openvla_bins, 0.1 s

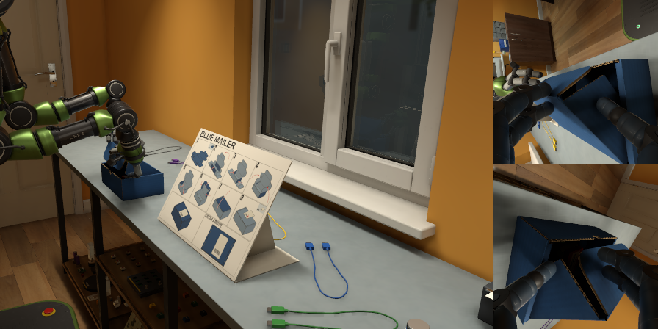R -401 10 1458, -40 43 81, -68 -73 5, 48, tips 0 -31 145, 12 32 147, -12 37 147. L -485 -67 1620, 13 76 -63, -12 64 76, 49, tips 0 32 144, 12 -35 146, -12 -32 145. Base. Camera 533, 2 -96 -28

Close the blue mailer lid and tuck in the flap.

128 129 128 126 129 128 110 128 128 128 128 128 128 128 128 128 126 129 128 132 119 127 121 128 130 128 128 128 128 128 126 129 128 128 128
